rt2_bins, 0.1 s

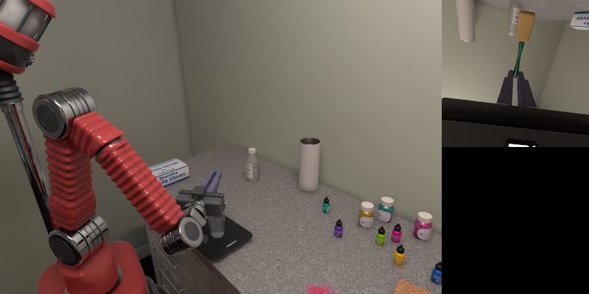R 440 -88 1135, 69 72 8, -72 69 1, 10. Camera 100 -861 1578, 40 84 -38, 89 -45 -8

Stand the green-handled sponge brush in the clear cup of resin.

0 128 129 121 128 128 128 241
